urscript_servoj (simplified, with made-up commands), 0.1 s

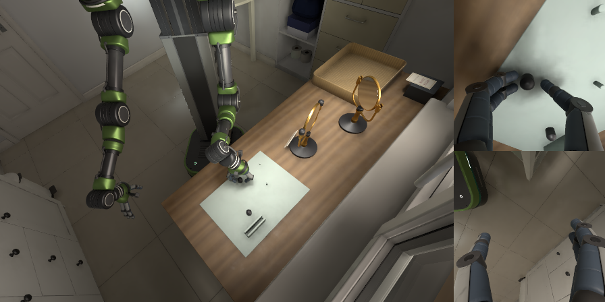R joints -1 51 24 0 -115 1, 647 -213 -10, 0 0 -100, 100 0 0, 126, tips 0 -75 146, 12 74 147, -12 74 147. L joints 1 8 100 -40 -98 -108, 521 297 27, 0 1 -100, 14 99 1, 36, tips 0 27 146, 12 -26 147, -12 -26 146. Torso joints 566. Base. Camera 948 405 946, -53 -17 -83, -11 98 -13
right: servoj([-0.0124, 0.8861, 0.4226, 0.0087, -2.0065, 0.0132])
right: rq_move(0)
right: set_thumb([0.000, -0.075, 0.146])
right: set_index([0.012, 0.074, 0.147])
right: set_middle([-0.012, 0.074, 0.147])
left: servoj([0.0109, 0.1428, 1.7401, -0.7038, -1.7137, -1.8841])
left: rq_move(182)
left: set_thumb([0.000, 0.027, 0.146])
left: set_index([0.012, -0.026, 0.147])
left: set_middle([-0.012, -0.026, 0.146])
set_torso([0.566])
set_base([0.000, 0.000, 0.0000])

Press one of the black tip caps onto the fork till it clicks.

left: servoj([0.0101, 0.1424, 1.7402, -0.7039, -1.7135, -1.8830])
left: rq_move(202)
left: set_thumb([0.000, 0.022, 0.146])
left: set_index([0.012, -0.021, 0.147])
left: set_middle([-0.012, -0.021, 0.146])
set_base([0.000, 0.000, -0.0004])
